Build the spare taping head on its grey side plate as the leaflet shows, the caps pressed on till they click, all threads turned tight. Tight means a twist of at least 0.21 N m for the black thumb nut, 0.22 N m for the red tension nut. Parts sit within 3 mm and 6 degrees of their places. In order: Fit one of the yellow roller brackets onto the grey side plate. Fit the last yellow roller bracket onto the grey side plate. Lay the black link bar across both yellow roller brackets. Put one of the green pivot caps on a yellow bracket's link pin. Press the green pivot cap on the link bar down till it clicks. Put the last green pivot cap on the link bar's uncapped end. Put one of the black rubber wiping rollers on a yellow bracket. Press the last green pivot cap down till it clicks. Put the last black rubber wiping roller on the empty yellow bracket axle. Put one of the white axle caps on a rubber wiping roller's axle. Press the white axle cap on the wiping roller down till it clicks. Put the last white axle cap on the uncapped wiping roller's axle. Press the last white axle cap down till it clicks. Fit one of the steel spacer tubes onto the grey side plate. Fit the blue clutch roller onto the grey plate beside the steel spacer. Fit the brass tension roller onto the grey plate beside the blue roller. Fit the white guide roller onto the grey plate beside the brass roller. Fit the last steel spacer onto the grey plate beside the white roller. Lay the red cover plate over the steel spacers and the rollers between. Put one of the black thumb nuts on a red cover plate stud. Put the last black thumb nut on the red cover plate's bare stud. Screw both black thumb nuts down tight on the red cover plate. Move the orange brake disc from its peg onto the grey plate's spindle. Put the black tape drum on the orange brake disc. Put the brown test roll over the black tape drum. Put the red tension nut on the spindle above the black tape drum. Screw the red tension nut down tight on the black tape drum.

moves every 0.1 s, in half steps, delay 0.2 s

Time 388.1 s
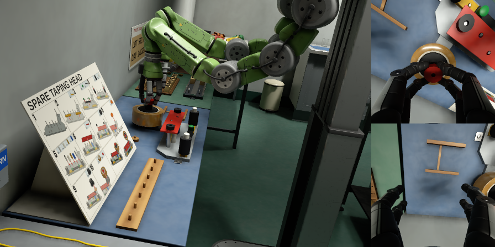C520 R485597631500600500501500400116t519433647i518566647m482566647r482434647e559555623 L479604579501600500533500406014t519514645i518485646m482487645r482516646e544564545

L504496497502608500500
L504496497502608500500
L504496497500608502500
L502496498500608502500
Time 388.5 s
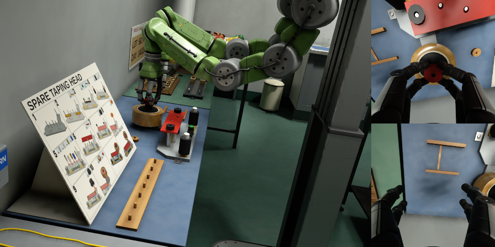C520 R485597632500600500501500400116t519433647i518566647m482566647r482434647e559556623 L479604579501600500454501411014t519514645i518485646m482487645r482516646e545562544

L502496498500608500500
L502494498500608500500
L502496498500608500500
L502496498500608500500
